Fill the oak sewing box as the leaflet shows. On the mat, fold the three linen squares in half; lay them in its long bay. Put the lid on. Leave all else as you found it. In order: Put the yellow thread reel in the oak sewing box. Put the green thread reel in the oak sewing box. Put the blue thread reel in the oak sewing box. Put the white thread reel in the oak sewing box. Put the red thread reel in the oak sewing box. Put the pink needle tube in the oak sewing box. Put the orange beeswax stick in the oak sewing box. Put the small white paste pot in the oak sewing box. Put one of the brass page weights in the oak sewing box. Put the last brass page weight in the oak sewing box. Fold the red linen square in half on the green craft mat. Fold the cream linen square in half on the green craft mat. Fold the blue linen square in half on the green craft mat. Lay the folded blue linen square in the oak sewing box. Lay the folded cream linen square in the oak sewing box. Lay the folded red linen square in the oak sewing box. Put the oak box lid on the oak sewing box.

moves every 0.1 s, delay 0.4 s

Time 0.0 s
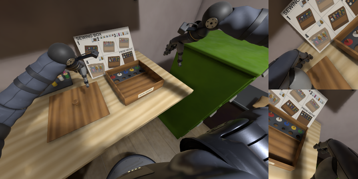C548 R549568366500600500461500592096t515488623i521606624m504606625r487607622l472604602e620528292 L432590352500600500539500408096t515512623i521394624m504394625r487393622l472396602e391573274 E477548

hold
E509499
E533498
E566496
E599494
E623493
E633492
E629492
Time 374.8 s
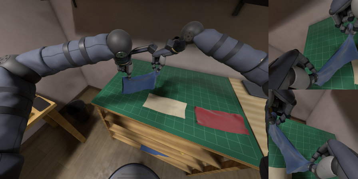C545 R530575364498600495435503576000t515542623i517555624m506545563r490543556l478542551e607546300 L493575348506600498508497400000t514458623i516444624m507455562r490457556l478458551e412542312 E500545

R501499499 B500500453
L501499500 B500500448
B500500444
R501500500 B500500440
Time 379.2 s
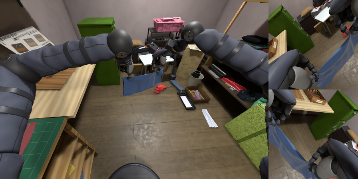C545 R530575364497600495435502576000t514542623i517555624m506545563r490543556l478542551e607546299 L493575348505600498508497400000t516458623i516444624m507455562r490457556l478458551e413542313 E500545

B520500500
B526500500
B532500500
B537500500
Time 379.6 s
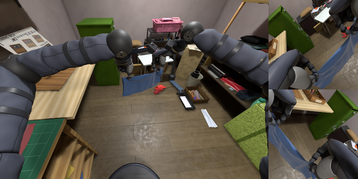C545 R530575364497600495435502576000t514542623i517555624m506545563r490543556l478542551e607546299 L493575348505600498508497400000t516458623i516444624m507455562r490457556l478458551e413542313 E500545

B542500500
B547500500
B552500500
B556500500
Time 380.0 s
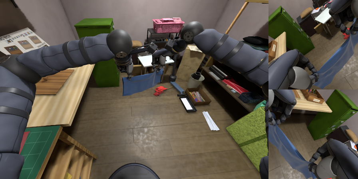C545 R530575364498600495435502576000t514542623i517555624m506545563r490543556l478542551e607546298 L493575348505600498508497400000t516458623i516444624m507455562r490457556l478458551e413542311 E500545

B560500500
B563500500
B566500500
B569500500
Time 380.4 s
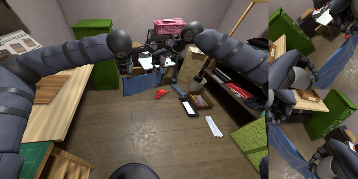C545 R530575364498600495435502576000t514542623i517555624m506545563r490543556l478542551e607546297 L493575348505600498508497400000t516458623i516444624m507455562r490457556l478458551e413542310 E500545

B571500500
B573500500
B574500500
B575500500
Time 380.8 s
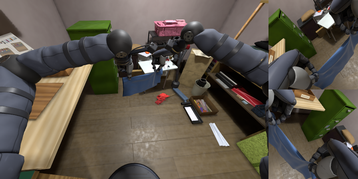C545 R530575364498600495435502576000t514542623i517555624m506545563r490543556l478542551e607546299 L493575348505600498508497400000t516458623i516444624m507455562r490457556l478458551e413542313 E500545

B575500500
B574500499
B574500499
R500499499 B573500500
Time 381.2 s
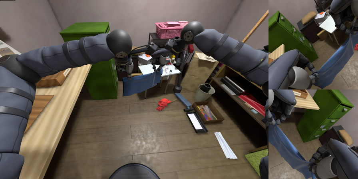C545 R530576364498600495435503576000t514542623i517555624m506545563r490543556l478542551e607546299 L493575348505600498508497400000t516458623i516444624m507455562r490457556l478458551e413542313 E500545

B571500500
B569500500
B566500500
B563500500
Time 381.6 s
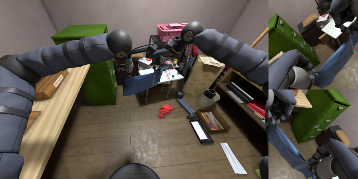C545 R530575364498600495435502576000t514542623i517555624m506545563r490543556l478542551e607546295 L493575348505600498508497400000t516458623i516444624m507455562r490457556l478458551e413542309 E500545

B560500500
B556500500
B552500500
B547500500
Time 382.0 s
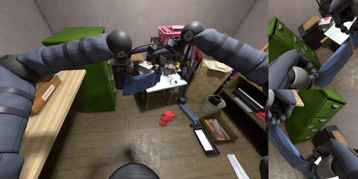C545 R530576364498600494435503576000t514542623i517555624m506545563r490543556l478542551e607546296 L493575348505600497508497400000t516458623i516444624m507455562r490457556l478458551e413542309 E500545

B542500500
B537500500
B532500500
B526500500
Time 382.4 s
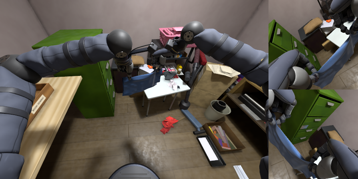C545 R530576364498600494435503576000t514542623i517555624m506545563r490543556l478542551e607546296 L493575348505600497508497400000t516458623i516444624m507455562r490457556l478458551e413542310 E500545

B520500500
B515500500
B509500500
hold
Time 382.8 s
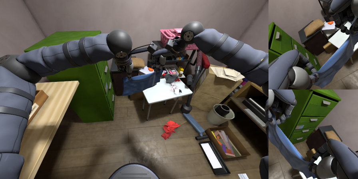C545 R530576364498600494435503576000t514542623i517555624m506545563r490543556l478542551e607546297 L493575348505600497508497400000t516458623i516444624m507455562r490457556l478458551e413542311 E500545

B502500505
B504500513
B506500522
R498501502 B509500530
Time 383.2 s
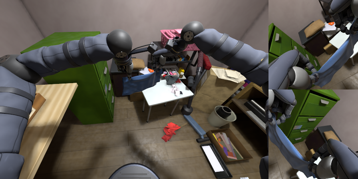C545 R530576364498600494435503576000t514542623i517555624m506545563r490543556l478542551e607546299 L493575348505600497508497400000t516458623i516444624m507455562r490457556l478458551e413542312 E500545

L498501501 B512500538
B514500545
R499500500 B516500552
L499500499500499500500 B519501558
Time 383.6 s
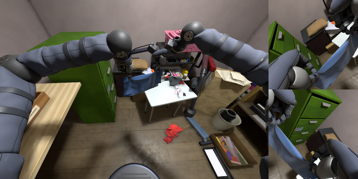C545 R530575364497600495435502576000t514542623i517555624m506545563r490543556l478542551e608546298 L493575348505600498508497400000t516458623i516444624m507455562r490457556l478458551e414542313 E500545

L499500500 B521501565
B522501569
R499500501 B523501573
L499499499 B524502578
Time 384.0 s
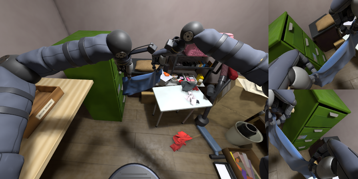C545 R530575364497600495435502576000t514542623i517555624m506545563r490543556l478542551e609546296 L492575348505600498508497400000t516458623i516444624m507455562r490457556l478458551e415542314 E500545

B526502582
R498500500 B527502583
B527502583
B527502585
